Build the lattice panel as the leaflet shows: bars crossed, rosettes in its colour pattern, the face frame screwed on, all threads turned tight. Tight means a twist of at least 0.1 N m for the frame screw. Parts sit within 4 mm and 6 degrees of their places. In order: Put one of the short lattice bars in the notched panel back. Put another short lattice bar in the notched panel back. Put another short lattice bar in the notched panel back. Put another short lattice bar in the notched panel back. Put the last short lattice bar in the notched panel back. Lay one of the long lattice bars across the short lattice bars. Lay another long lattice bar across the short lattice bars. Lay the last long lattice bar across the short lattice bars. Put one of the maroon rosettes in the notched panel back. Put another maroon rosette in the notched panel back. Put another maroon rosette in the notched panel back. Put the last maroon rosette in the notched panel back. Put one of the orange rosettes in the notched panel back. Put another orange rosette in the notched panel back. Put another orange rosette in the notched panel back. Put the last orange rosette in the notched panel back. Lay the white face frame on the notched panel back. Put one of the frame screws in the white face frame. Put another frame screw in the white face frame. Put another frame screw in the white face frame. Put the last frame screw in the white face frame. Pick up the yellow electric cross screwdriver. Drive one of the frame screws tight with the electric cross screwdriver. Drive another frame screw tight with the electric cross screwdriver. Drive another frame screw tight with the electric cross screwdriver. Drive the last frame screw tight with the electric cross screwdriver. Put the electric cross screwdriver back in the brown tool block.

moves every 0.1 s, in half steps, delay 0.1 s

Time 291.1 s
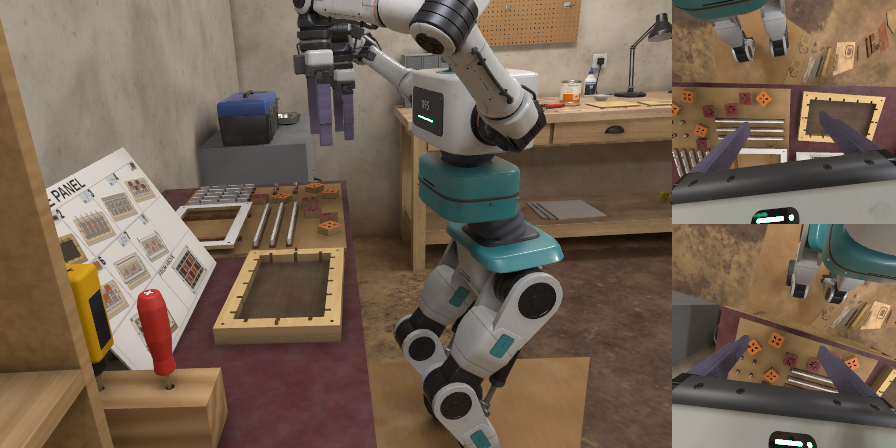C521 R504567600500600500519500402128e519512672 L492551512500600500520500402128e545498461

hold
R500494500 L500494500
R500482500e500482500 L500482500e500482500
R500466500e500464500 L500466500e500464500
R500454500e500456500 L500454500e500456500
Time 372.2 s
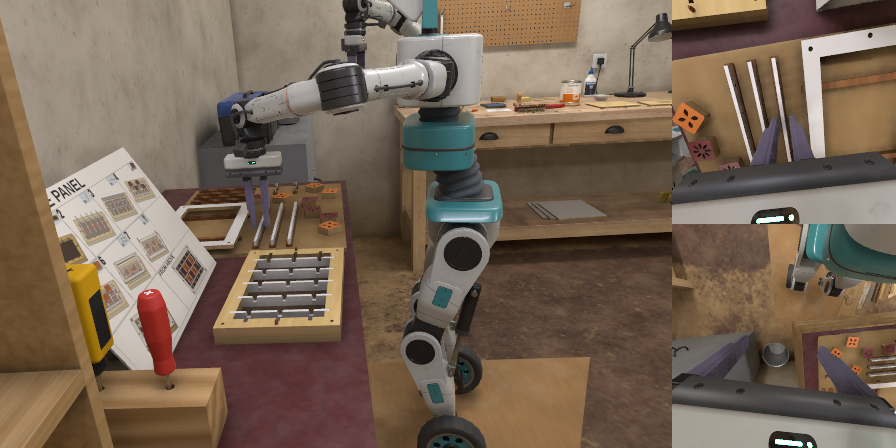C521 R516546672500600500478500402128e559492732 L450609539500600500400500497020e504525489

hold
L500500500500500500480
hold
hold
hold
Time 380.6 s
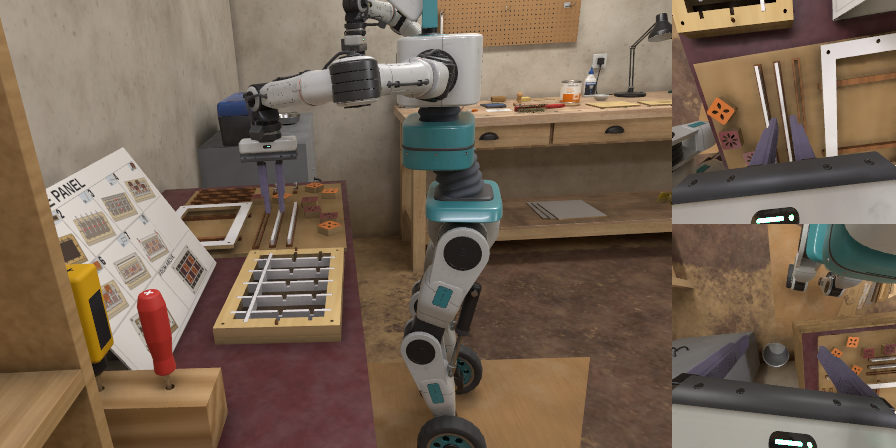C521 R516546672500600500478500402128e559492732 L460600539500600499400500496023e510521484

hold
hold
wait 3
L501500497
hold
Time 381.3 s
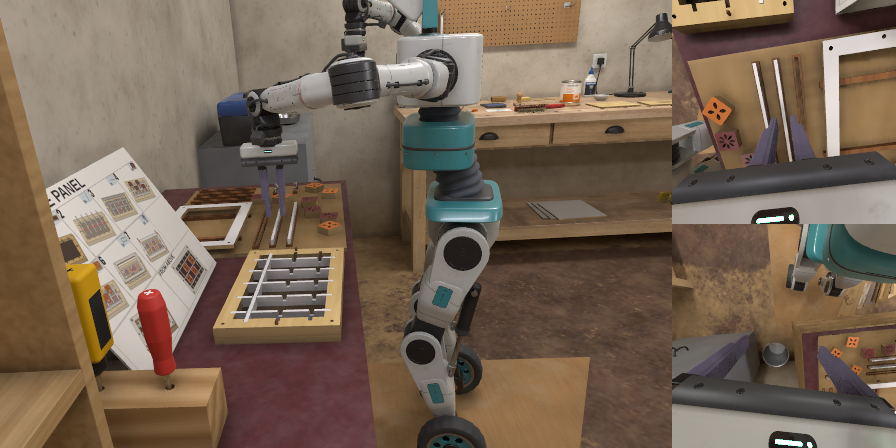C521 R516546672500600500478500402128e559492732 L460602539500600500400500497023e510522485

hold
L500502500
L500516500
L500530500
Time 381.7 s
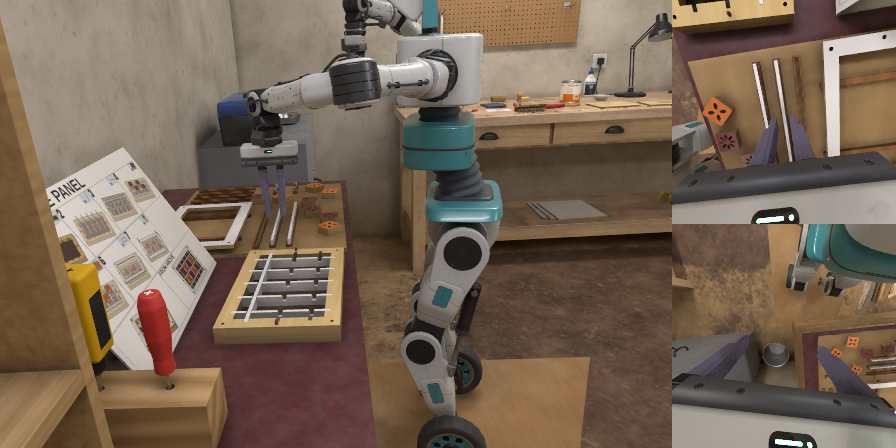C521 R516546672500600500478500402128e559492732 L460602539500600500400500497023e510522484

L498536501e493504505
L498532501e495498504
L500518500
hold
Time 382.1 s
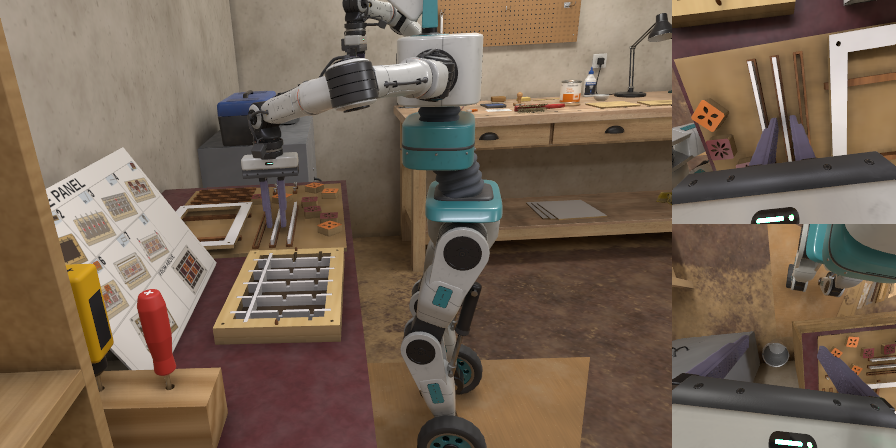C521 R516546672500600500478500402128e559492732 L460609539500600500400500497023e509522485

hold
L500500500500500500478
hold
hold
hold
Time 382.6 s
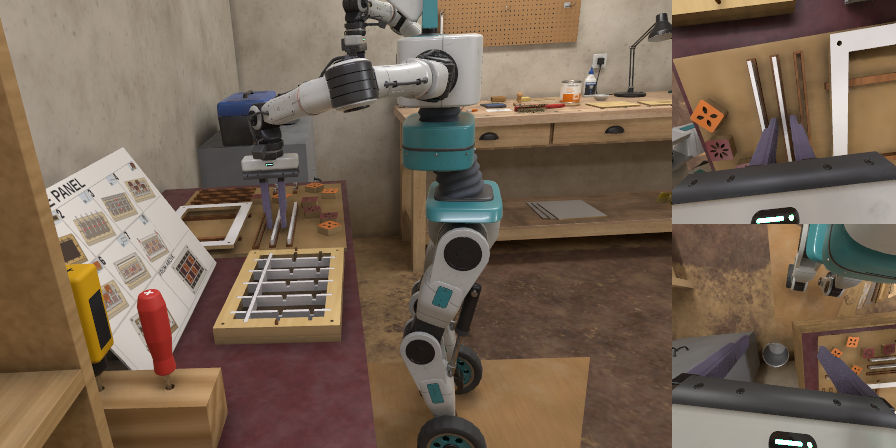C521 R516546672500600500478500402128e559492732 L460609539500600500400500497022e509522485

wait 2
L500500500
L500490500
L501478497
L501468491
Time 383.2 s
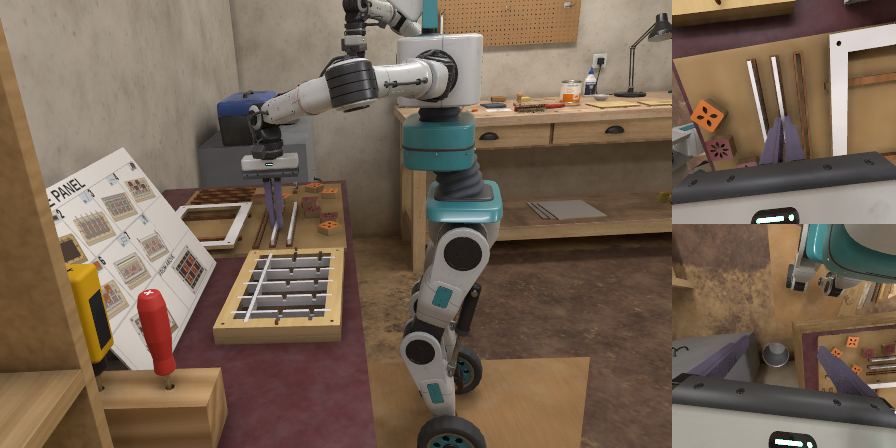C521 R516546671500600500478500402128e559492731 L460609539500600500400500497006e509522485

L503464478
L509462452501500504500
L514458425501500508500
L515458410500502511500
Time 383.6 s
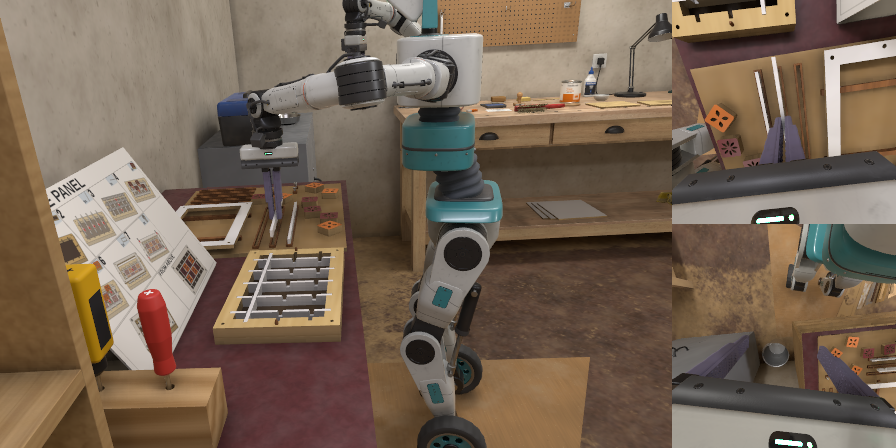C521 R516546672500600500478500402128e559492732 L461601534499600500400499497006e515522481

L515460404500502513500
L514466402500502513500
L515470399499502515500
L517482397500502517500
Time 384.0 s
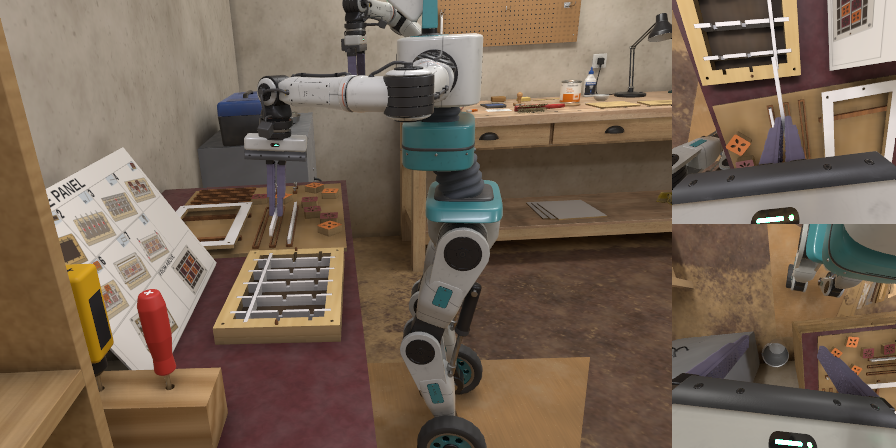C521 R516546672500600500478500402128e559492732 L464592513489599501401489498006e535527473

L517492397500502517500
L517498397500502517500e585536500
L518498394500502517500e580538506
L518500396500502517500e569532510
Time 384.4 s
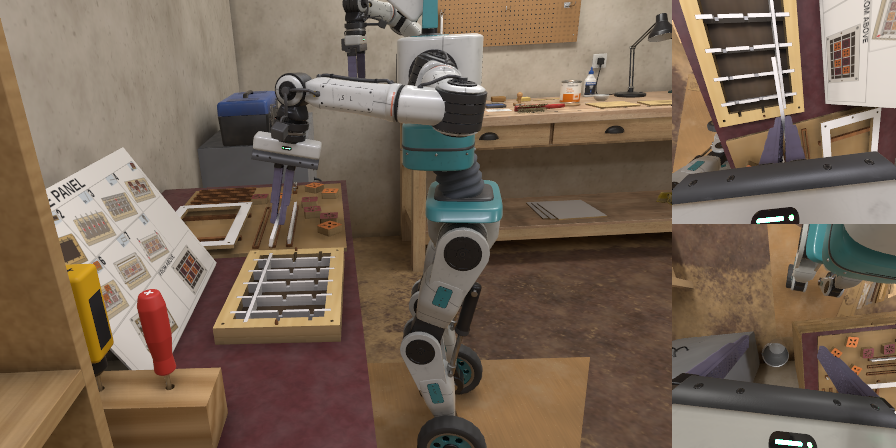C521 R516546672500600500478500402128e559492732 L468590491477597502403477499006e556534471

L518500396499500515500e559526511
L517504397499500515500e546522511
L515516399500502513500e536522511
L515536410500502511500
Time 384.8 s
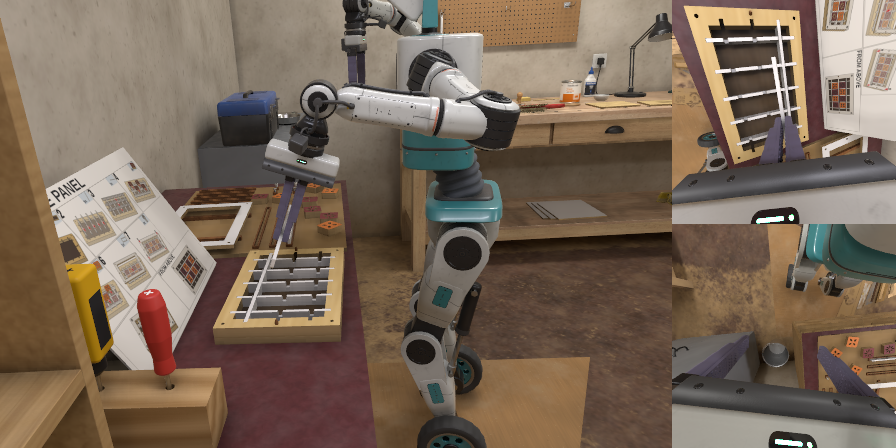C521 R516546672500600500478500402128e559492732 L472590468465594503406465500006e569540473

L513554428499500509500
L507552455
L503538478499500503500
L502520493
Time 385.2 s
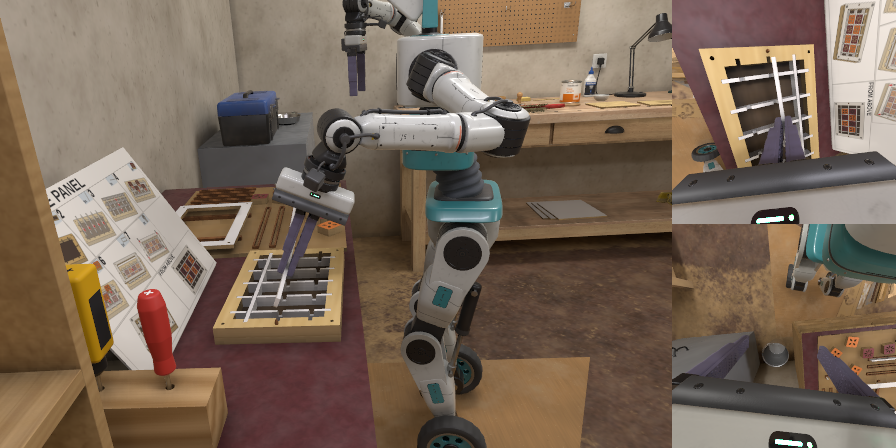C521 R516546671500600500478500402128e559492732 L475600452460591503409459501006e573544475

hold
hold
L500500500
hold
L498506501
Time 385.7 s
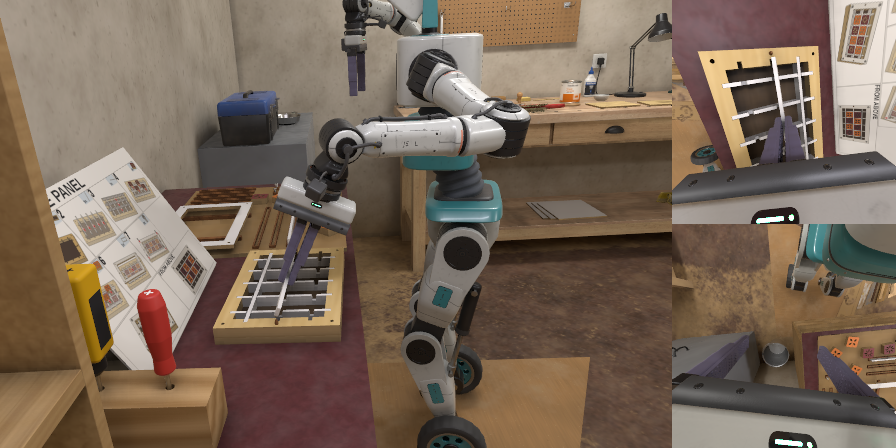C521 R516546672500600500478500402128e559492732 L475602451459591503409459501006e574544475

L498510501
L502508499500498500500
L504504501
L506504498500498500500
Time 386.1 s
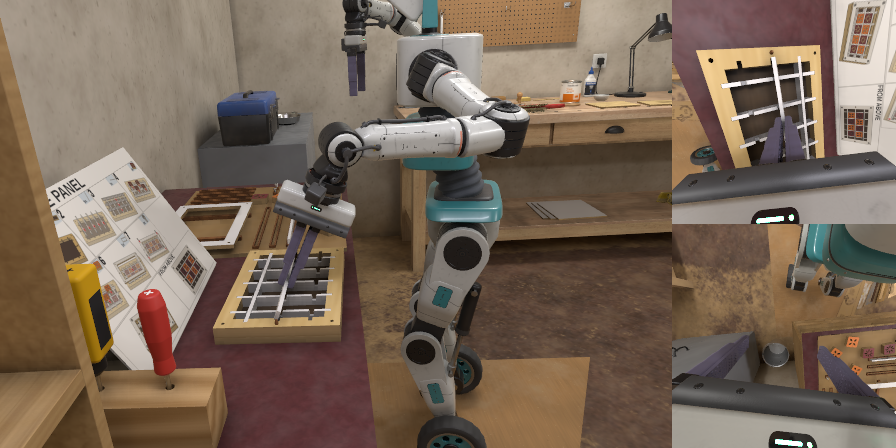C521 R516546671500600500478500402128e559492732 L476604451459591503409459500006e574544475

hold
L501504496
L499504498497498499500
L502504499497500492500
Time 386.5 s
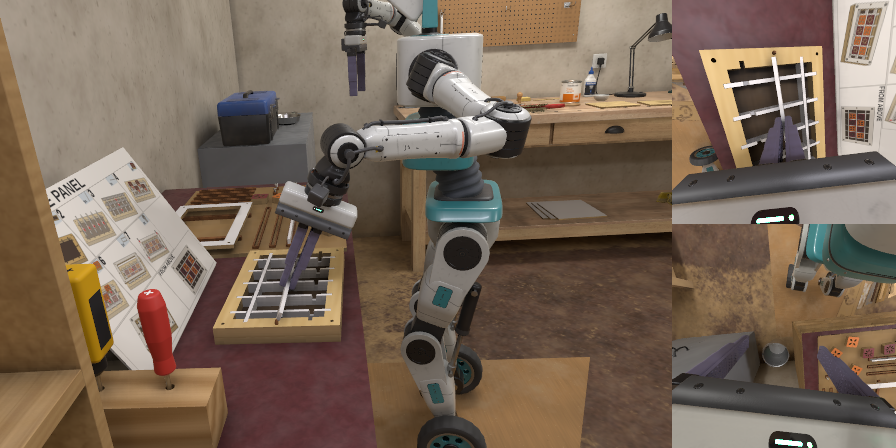C521 R516546672500600500478500402128e559492732 L476604451459591502409459500006e574544475

L504502499497502486500
L502502499498502477500e457482487
L503504501498502471500
L501506502498500469500
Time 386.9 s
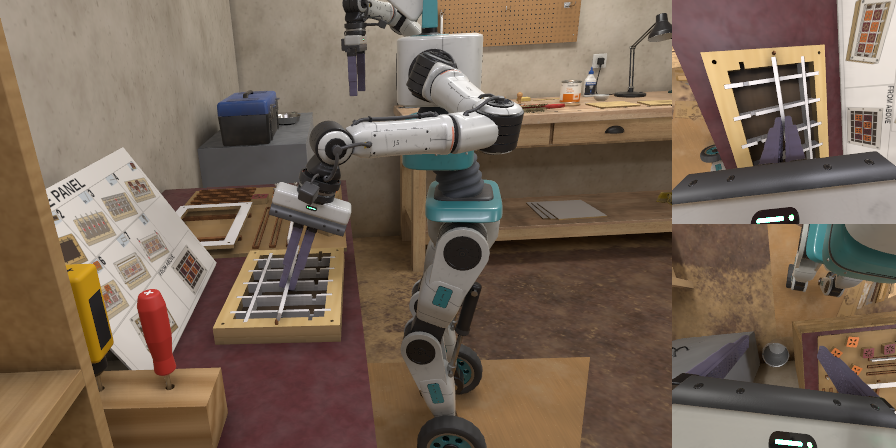C521 R516546672500600500478500402128e559491732 L476605451468595501405468502006e569541473

L500508500498500471500
L500508500499500473500
L500508500498500477500
L499508498498500484500
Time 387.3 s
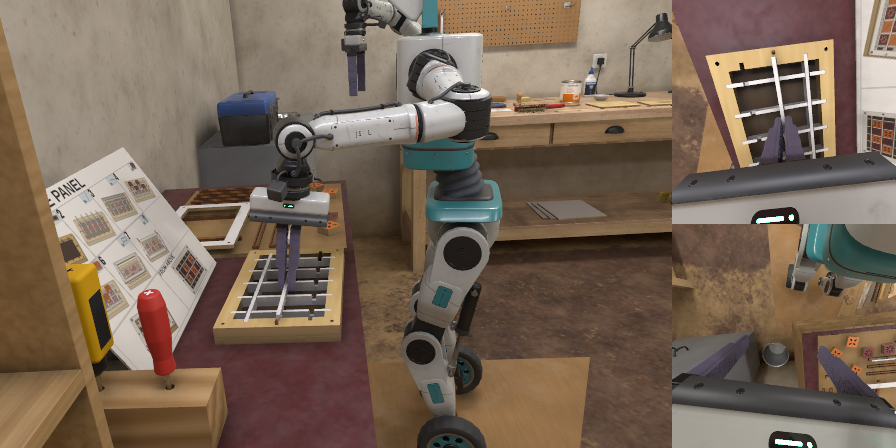C521 R516546672500600500478500402128e559491732 L475606451490599500401490502006e555535471

L499508498500500489500
L500508500500500494500
L500510500
L500510500499500498500
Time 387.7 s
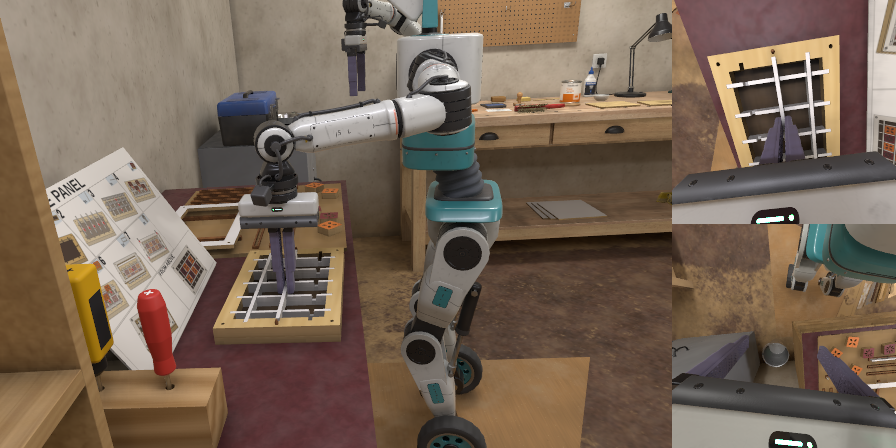C521 R516546672500600500478500402128e559491732 L475608451500600500400500502006e548532471

hold
hold
L500502500500500500511
hold
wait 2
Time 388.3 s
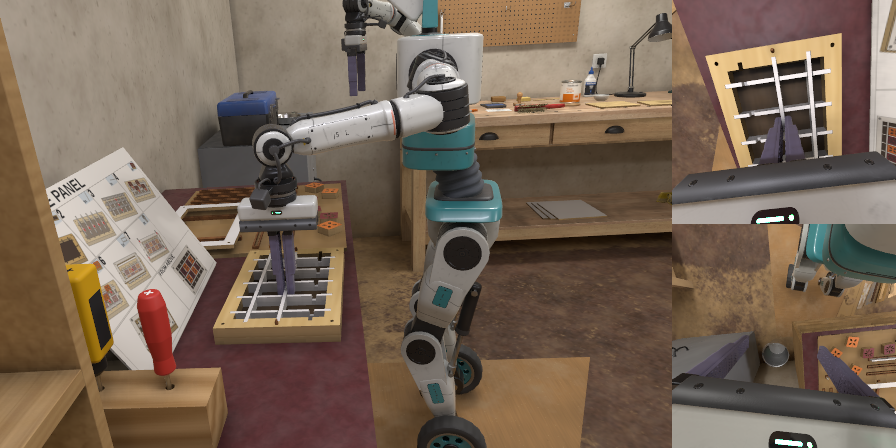C521 R516546672500600500478500402128e559491732 L475609451500600500400500502006e547532471

hold
hold
L498498501
L498488501
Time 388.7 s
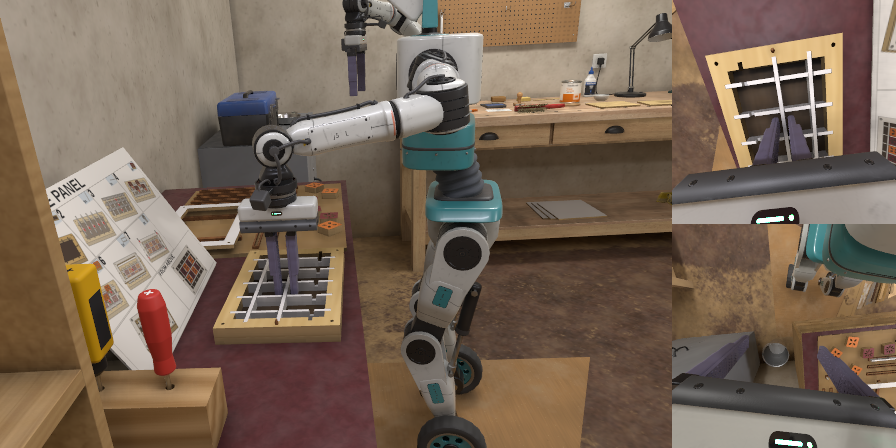C521 R516546672500600500478500402128e559491732 L475609451500600500400500502017e547532471

L498476501
L500472511
L499470526500500500506
L497468552
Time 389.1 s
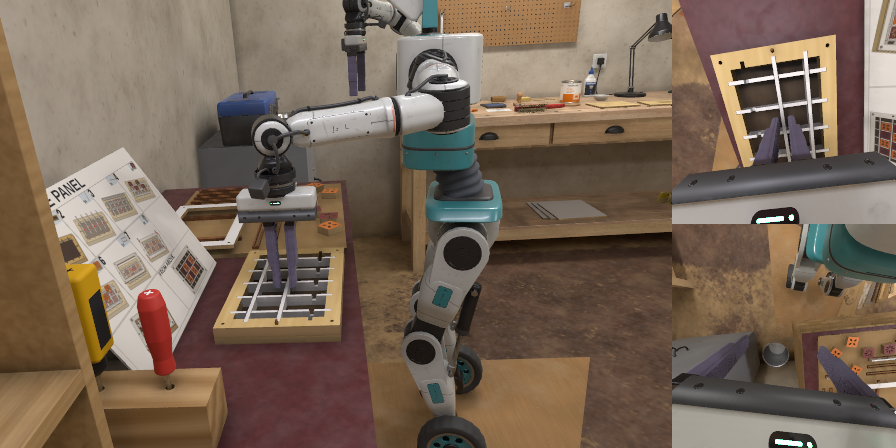C521 R516546671500600500478500402128e559491732 L475603454500600500400500502017e548532471

L495466576
L494466591500498500500e504508501
L494466598
L495468599
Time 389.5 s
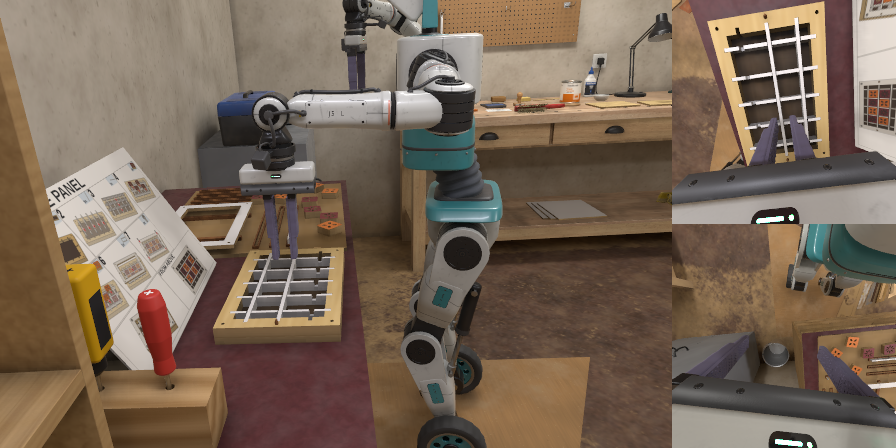C521 R516546672500600500478500402128e559492732 L474596472499600499400499501023e549533471

L495470601502498499500
L494476602
L494480602502498499500
L494488602
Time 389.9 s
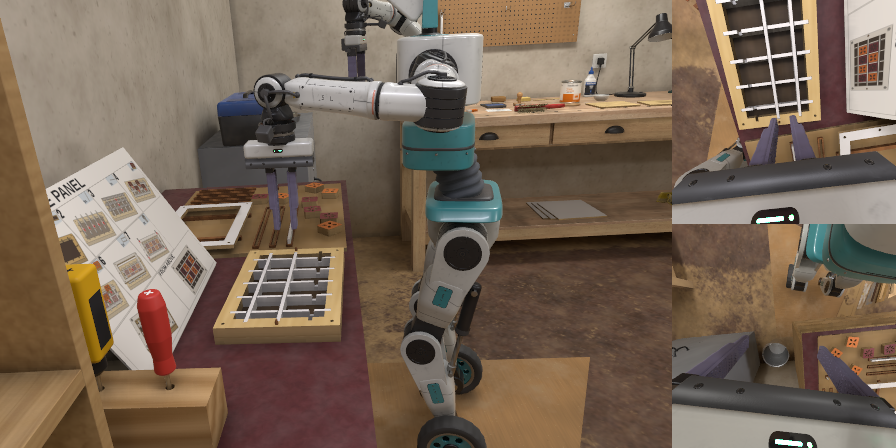C521 R516546672500600500478500402128e559492731 L472590491499600499400499500023e545531471

L494492604502498499500
L494496604
L496498603502498499500
L496504603
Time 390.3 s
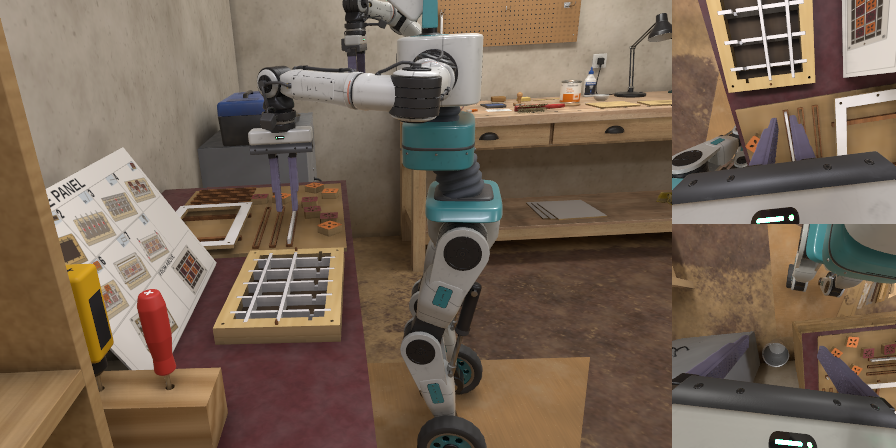C521 R516546672500600500478500402128e559492731 L471589514500600499400500498023e535527473

L495514601502498499500e435476527
L496534591e438476528
L494552574
L498554547
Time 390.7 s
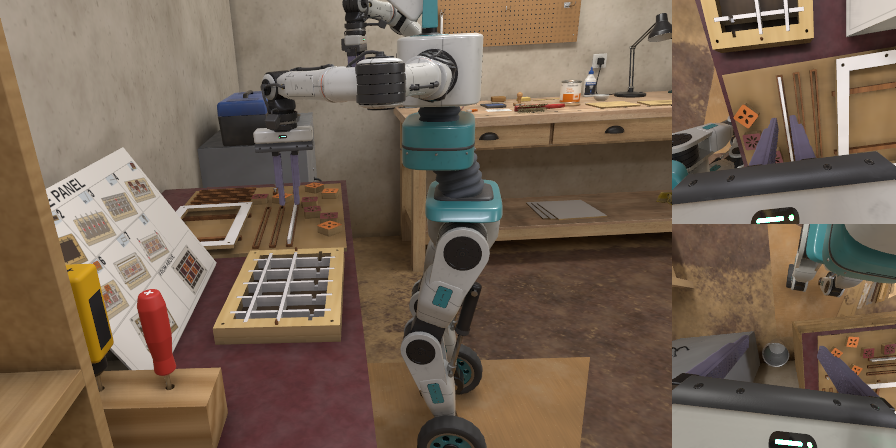C521 R516546672500600500478500402128e559491731 L470594534500600499400500497023e521522478

L500542523
L499522509
L499508503
hold
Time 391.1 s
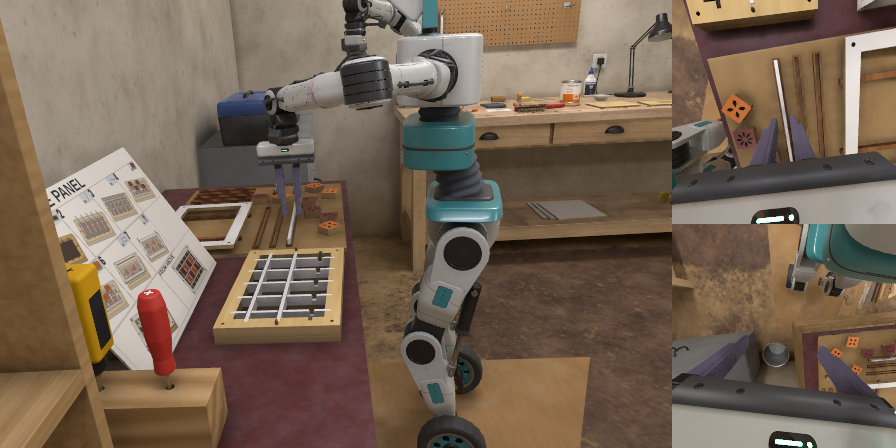C521 R516546671500600500478500402128e559492732 L470602540500600500400500497023e515521481

hold
L499516498500498500500
L499530498
L499536498
L499532498
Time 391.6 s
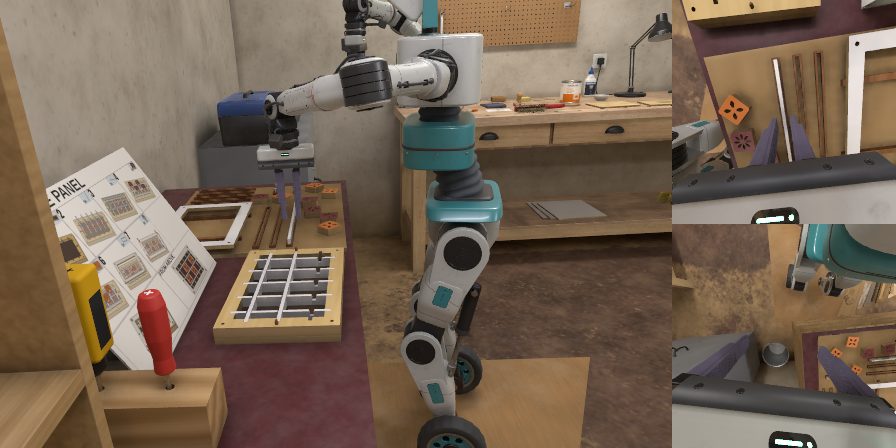C521 R516546672500600500478500402128e559492732 L469605539500600500400500496023e515522481

L500520500
hold
hold
L500500500500500500478
hold
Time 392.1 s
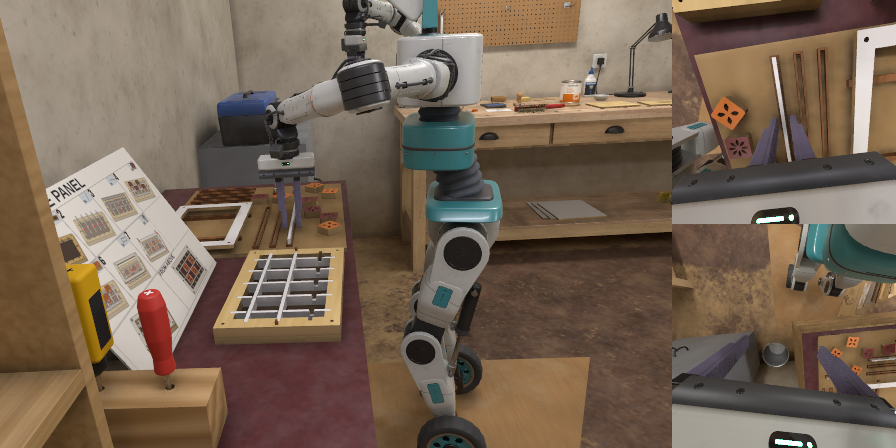C521 R516546672500600500478500402128e559492732 L469609539500600500400500496023e514523482

hold
hold
hold
hold
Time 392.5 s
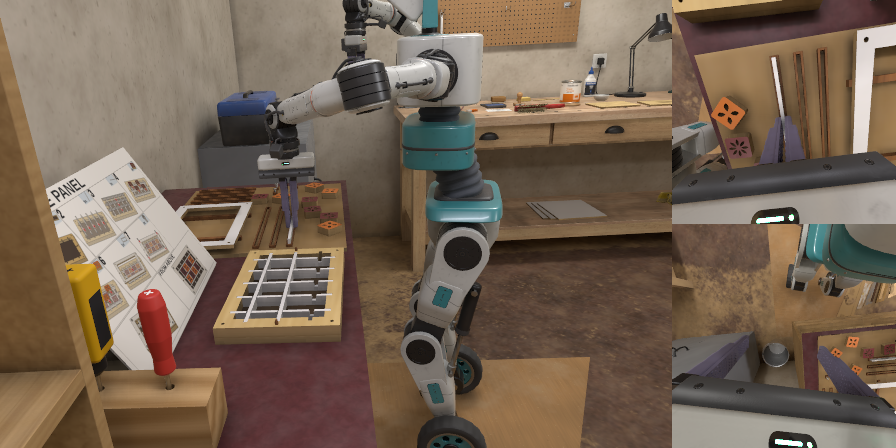C521 R516546672500600500478500402128e559492732 L469609539500600500400500496006e514523482

L500498500
L500488500
L501478497
L503470490
L503464478
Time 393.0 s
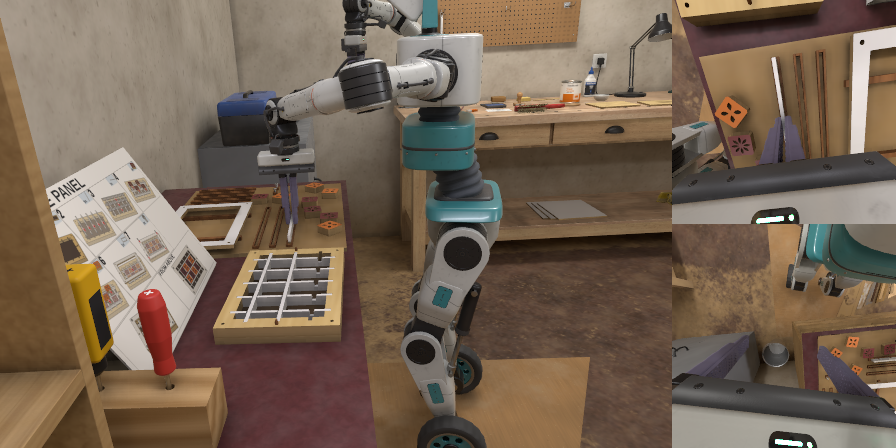C521 R516546672500600500478500402128e559492732 L470606539500600500400500496006e515523481

L508460451501500496500
L514458425501502491500
L517458409500502489500
L519460404500502489500
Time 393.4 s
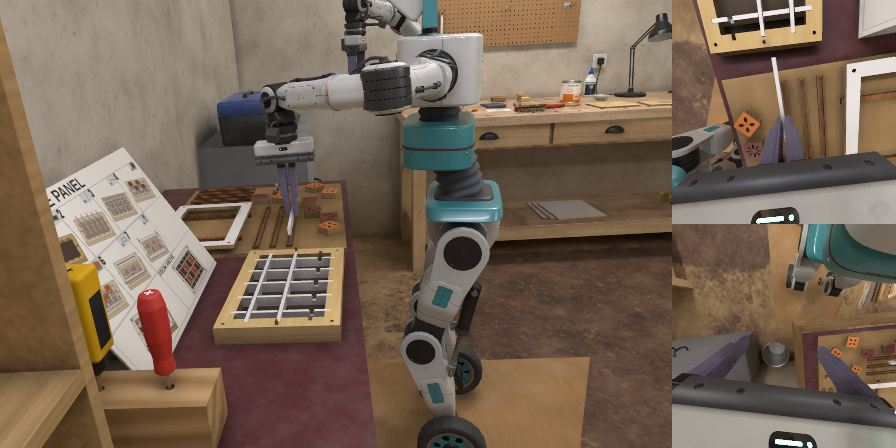C521 R516546672500600500478500402128e559492732 L472597526504600501400504497006e523524477

L520464400499502485500
L521468397498502484500
L521476397498502484500
L522484395498502484500
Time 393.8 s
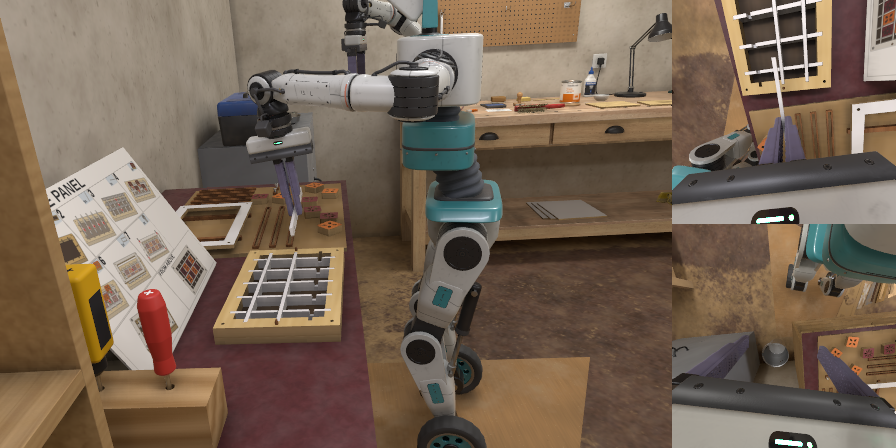C521 R516546672500600500478500402128e559492732 L477590505514599502401514499006e534526473

L522492393498502484500
L522500393498502484500
L522504393498502484500
L522506393498502484500
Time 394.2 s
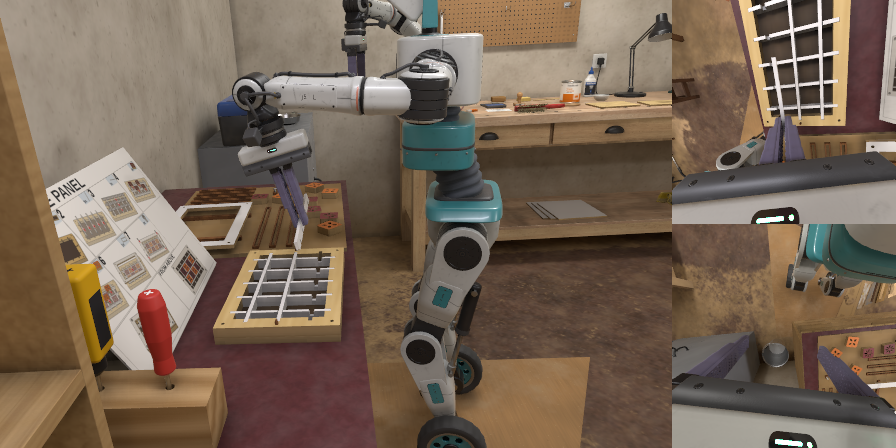C521 R516546672500600500478500402128e559492732 L482588482526596503404526500006e538527472

L520510393498502484500
L518520396497502486500
L517540409496502489500
L514558425497502491500
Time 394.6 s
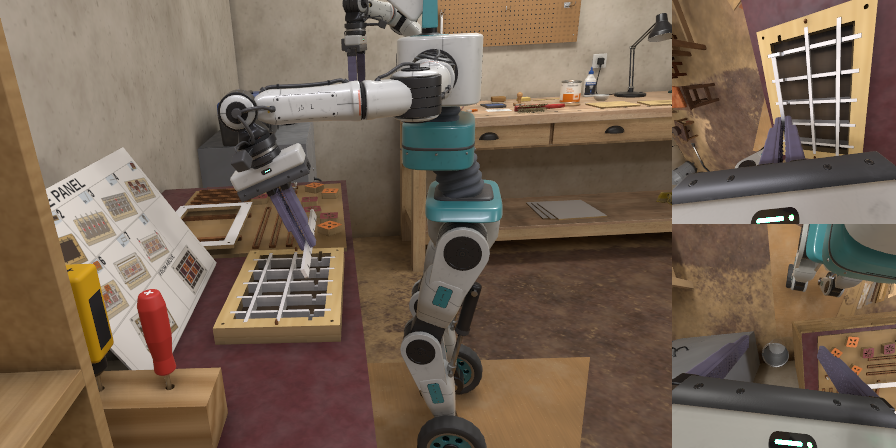C521 R516546672500600500478500402128e559492732 L487591460537593504407537501006e536527472

L507556453
L501542478497502497500
L499522492
L499508498
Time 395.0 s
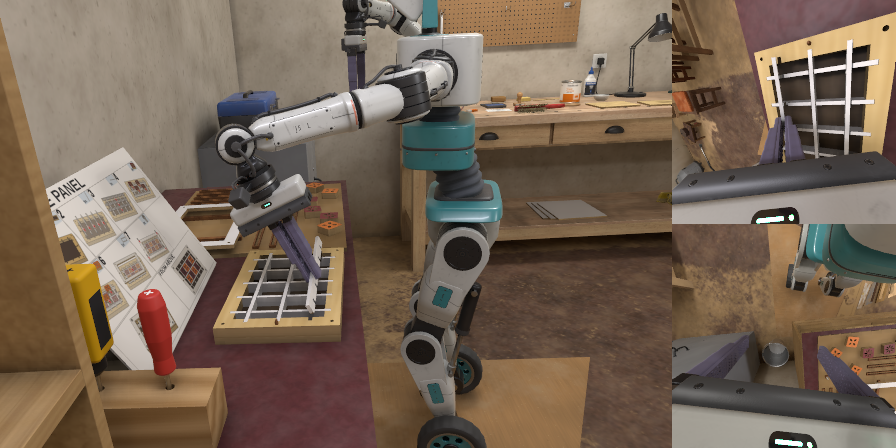C521 R516546671500600500478500402128e559492732 L488602451541591502409541502006e531527474

hold
hold
hold
L500506500
L499510498
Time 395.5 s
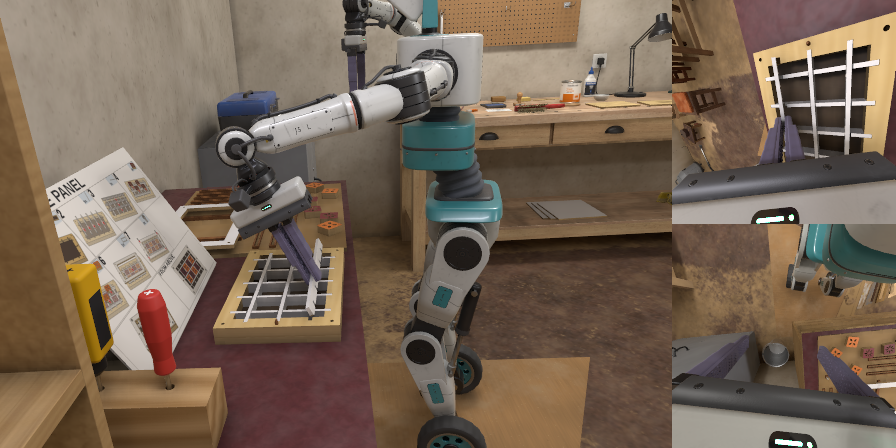C521 R516546672500600500478500402128e559492732 L488602451541591502409541502006e530527474

L497510499501502502500
L494506500501504502500
L496504499
L499502496
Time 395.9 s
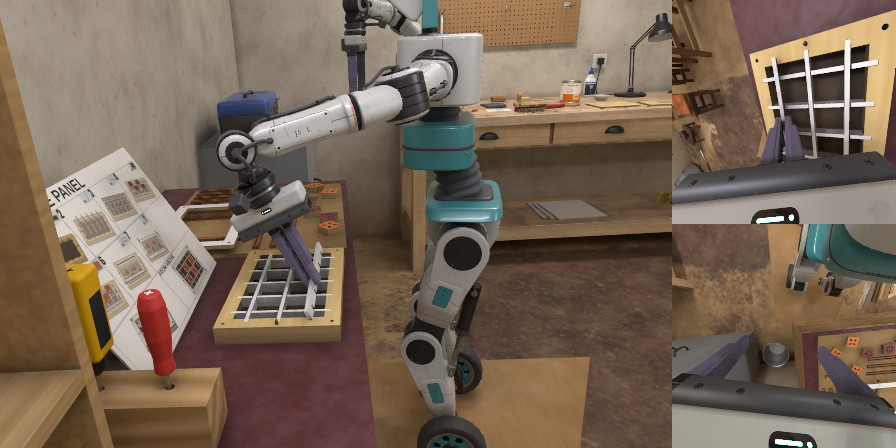C521 R516546672500600500478500402128e559492732 L488604451540591501409540503006e530527474

L499502496498502501500
L499504498
L497504499498500505500
L497502499498498513500
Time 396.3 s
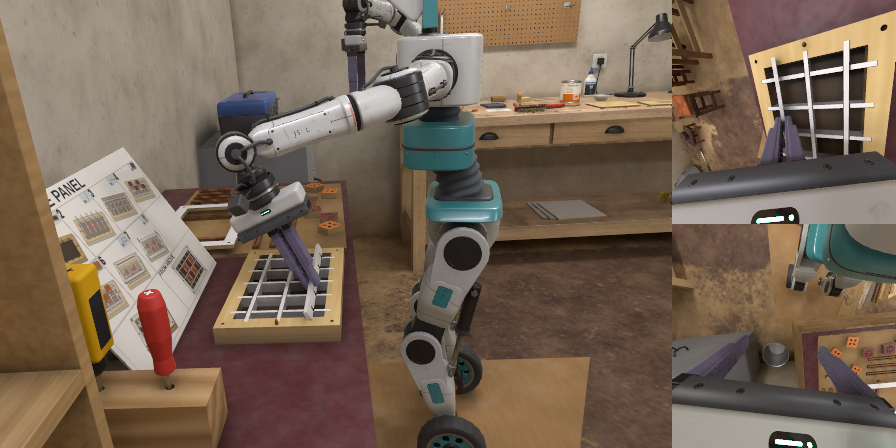C521 R516546672500600500478500402128e559492732 L488604451541591500409541503006e530527474

L498502501500498525500
L498504501501498532500
L500506500501500532500
L500506500502500529500
